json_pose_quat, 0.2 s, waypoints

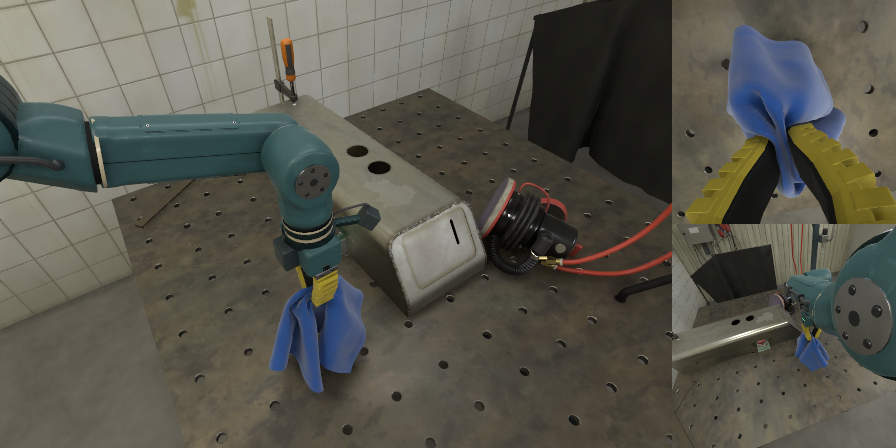R 166 -73 1032, 0 0 -100, 0 -100 0, 5. Base. Camera 18 -409 1521, 35 63 -69, 85 -53 -5
{"arm": {"position": [0.166, -0.073, 1.032], "rotation": [0.001, -1.000, 0.000, 0.002], "gripper": 0.005}, "base": [0.000, 0.000, 0.000]}

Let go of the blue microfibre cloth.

{"arm": {"position": [0.147, -0.084, 0.987], "rotation": [-0.002, -1.000, 0.000, 0.001]}}
